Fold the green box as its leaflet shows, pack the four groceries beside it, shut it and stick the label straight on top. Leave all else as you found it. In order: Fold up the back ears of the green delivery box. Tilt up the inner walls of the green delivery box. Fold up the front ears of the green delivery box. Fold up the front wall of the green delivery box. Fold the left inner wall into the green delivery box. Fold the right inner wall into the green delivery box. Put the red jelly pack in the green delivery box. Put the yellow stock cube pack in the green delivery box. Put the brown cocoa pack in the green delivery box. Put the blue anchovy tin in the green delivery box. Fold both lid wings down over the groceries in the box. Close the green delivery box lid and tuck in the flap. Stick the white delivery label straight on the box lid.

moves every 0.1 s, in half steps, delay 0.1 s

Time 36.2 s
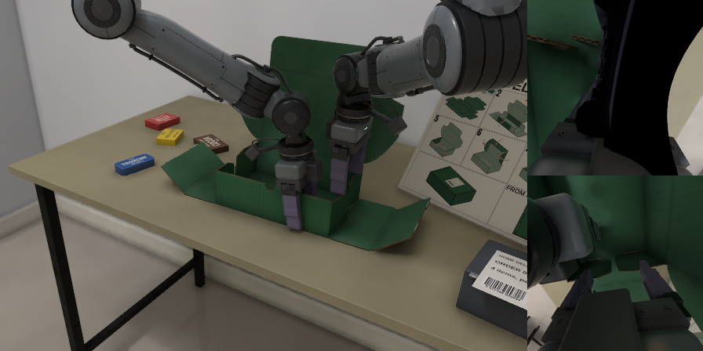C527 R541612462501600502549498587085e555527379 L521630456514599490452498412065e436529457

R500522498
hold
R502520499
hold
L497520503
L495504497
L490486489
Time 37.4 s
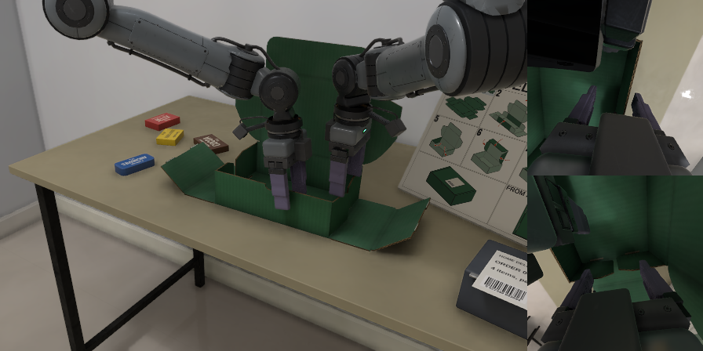C527 R541612462501600502549498587085e555527379 L513617456513598488452496413065e425529454

L444444530499480504500
L443468542499464504500
L444490555501452506500
L445500559500448508500e477490466
L445500559500448508500e484490463
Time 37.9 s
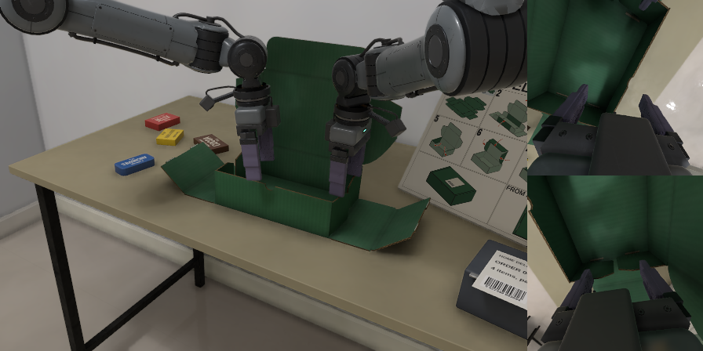C527 R541612462501600502549498587085e555527379 L498607467513599492480494402094e411526445

L446500557501448506500
L447500560501448506500
L447502560500448508500
L445500559500448508500
L445500559501448506500
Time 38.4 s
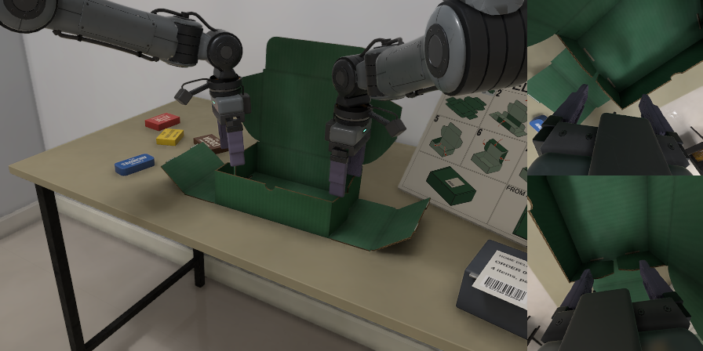C527 R541612462501600502549498587085e555527379 L483607483509600496531494405094e409524435

L446500557501448506500
L447500560502448509500
L446500557502448509500
L445504559501448506500
L448514554501450506500
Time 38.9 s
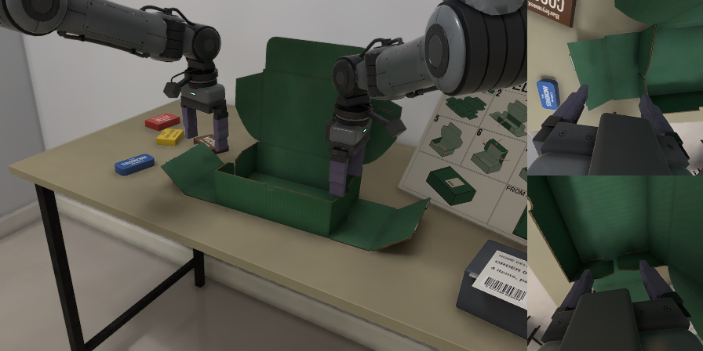C527 R541612462501600502549498587085e555527379 L467607499503600500574497432094e414524430

L464538541501466506500
L478560524501482504500
L491560510501492502500
L497548503500498500460
L502524500500500500460
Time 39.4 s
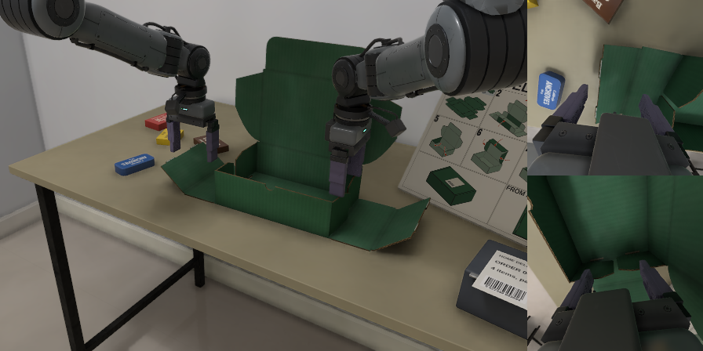C527 R541612462501600502549498587085e555527379 L460620506500600500587500451094e418526436

L507504496500500500460
L512494494
L512492494500500500460
L512490494500500500460
L521494488500502498460
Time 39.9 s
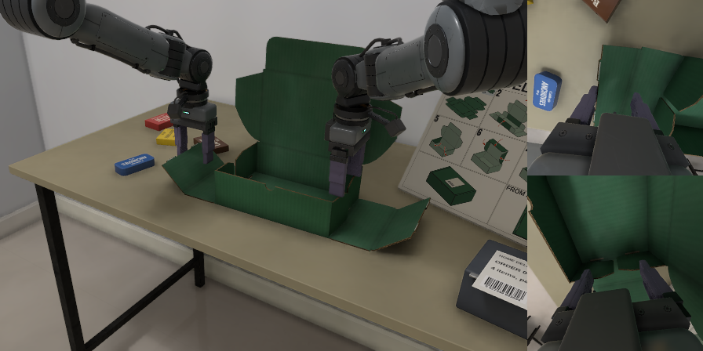C527 R541612462501600502549498587085e555527379 L461620506499600500588501452054e418526437

L524496487499502498460
L519498488498500500467
L514496491
L510498494
L498500501
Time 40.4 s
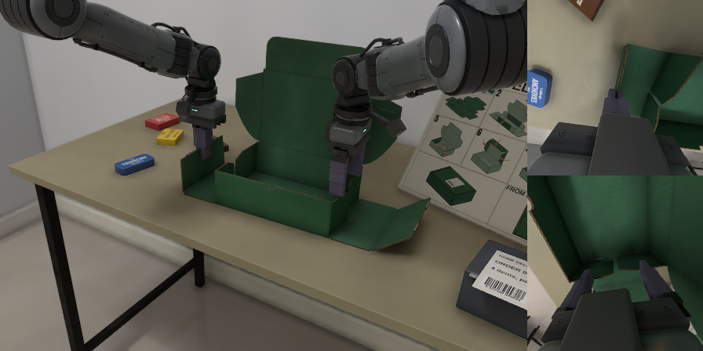C527 R541612462501600502549498587085e555527379 L467618503500600500588499452003e419526435

hold
hold
L498482501
L500464498
L510452494
L519446490
